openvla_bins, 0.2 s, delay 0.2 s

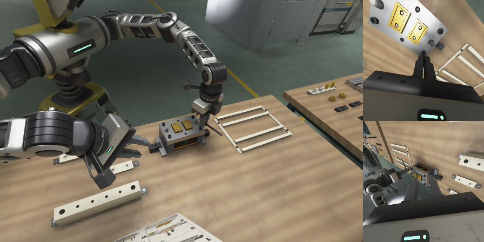R -104 67 475, 50 23 84, -61 78 15, 28. L 82 8 707, -7 71 71, 70 -47 54, 5. Base. Camera 627, 8 -71 -70

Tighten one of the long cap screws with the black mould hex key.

128 128 128 128 128 128 64 127 128 128 126 147 146 0 128 128 128
